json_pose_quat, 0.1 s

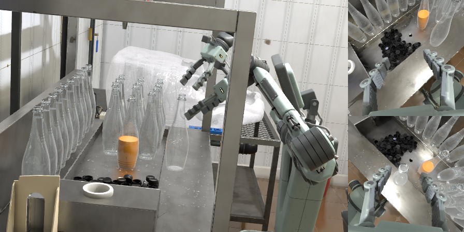R 475 -145 1145, 54 36 -76, 57 -82 0, 70. L 447 135 1108, 60 -40 -69, -53 -85 3, 82. Camera 492 1729 1494, 2 -97 -25, -99 -4 9
{"right": {"position": [0.475, -0.145, 1.145], "rotation": [0.101, -0.896, -0.278, -0.330], "gripper": 0.070}, "left": {"position": [0.447, 0.135, 1.108], "rotation": [0.119, 0.886, -0.247, 0.374], "gripper": 0.082}}

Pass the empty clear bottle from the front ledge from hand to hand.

{"right": {"position": [0.471, -0.143, 1.144], "rotation": [0.105, -0.896, -0.283, -0.327]}, "left": {"position": [0.455, 0.135, 1.092], "rotation": [0.135, 0.860, -0.273, 0.409]}}
